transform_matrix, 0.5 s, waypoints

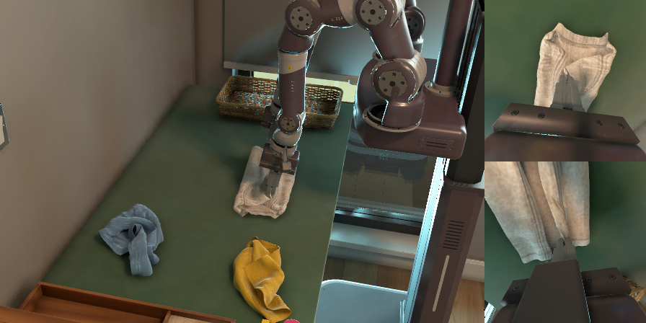R 391 -93 810, 21 2 -98, 97 7 21, 2. L 341 136 820, 18 0 -98, 98 9 18, 3. Base. Camera 117 1473 1744, 19 -83 -53, -97 -24 2
right matrix: -0.071 0.974 0.213 0.391 0.997 0.070 0.015 -0.093 0.000 0.214 -0.977 0.810; gripper: 0.002
left matrix: -0.086 0.981 0.176 0.341 0.996 0.087 0.002 0.136 -0.014 0.176 -0.984 0.820; gripper: 0.003
base: 0.000 0.000 0.000

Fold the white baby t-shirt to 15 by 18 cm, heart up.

right matrix: -0.071 0.974 0.214 0.392 0.997 0.069 0.015 -0.093 0.000 0.214 -0.977 0.811; gripper: 0.004
left matrix: -0.087 0.980 0.177 0.344 0.996 0.088 0.002 0.136 -0.014 0.177 -0.984 0.820; gripper: 0.004
